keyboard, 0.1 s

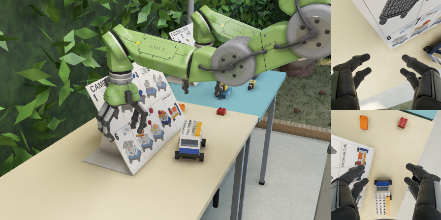R 131 455 1223, 2 99 16, 99 0 -15, 93, tips 19 -56 147, 18 54 147, -18 53 147, -18 -52 147. L -118 469 917, -1 100 2, 84 0 55, 71, tips 18 43 146, 18 -43 145, -18 -43 145, -18 43 145. Base. Camera 629, 0 40 92, 100 0 0

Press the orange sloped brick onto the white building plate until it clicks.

R> d1 f1 w24 e1 x16 thumb 0 3 0 index 0 -3 0 middle 0 -3 0 ring 0 4 0
